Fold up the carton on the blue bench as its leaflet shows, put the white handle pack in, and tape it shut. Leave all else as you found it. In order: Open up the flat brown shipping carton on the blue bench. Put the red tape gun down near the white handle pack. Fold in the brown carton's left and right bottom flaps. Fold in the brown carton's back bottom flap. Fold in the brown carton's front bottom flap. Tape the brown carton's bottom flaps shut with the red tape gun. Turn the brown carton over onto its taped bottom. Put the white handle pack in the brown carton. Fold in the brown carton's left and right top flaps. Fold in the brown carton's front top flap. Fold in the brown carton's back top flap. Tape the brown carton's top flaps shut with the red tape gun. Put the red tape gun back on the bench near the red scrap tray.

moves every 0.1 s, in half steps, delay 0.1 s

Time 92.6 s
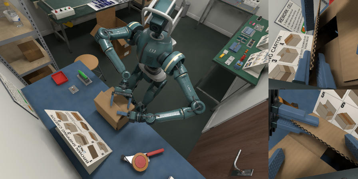C555 R498703356487562423403475497109e461633447 L495703346406522526530590532013e617672346

R494506498 L518498495500502500500
L547492488
L569488482
L576484480500502500540
R492510498501502498500 L562486478500502500540
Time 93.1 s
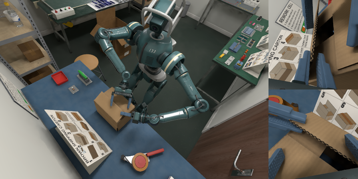C555 R498703356487562423403476497109e461633447 L503702344406522527530590532013e624669348

R492516498502502492500 L539490480500500500540
R494524498502502486500 L522492481508502494536
R495528496503502482500 L520494481521506485500
R495528496504502480500 L520498481530506473500
R497530495505502483500 L521500483537504465500
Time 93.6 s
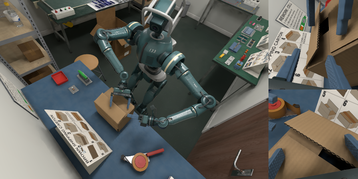C555 R497704355492562422401484497109e458636449 L514699339408525531536586537051e630663350

R497532495505502483500 L523504484541500458500
R497534495505502483500 L524508482542496456500
R497532497506502487500 L524512480540490455500
L526514482540486455500
L525514484537482457500
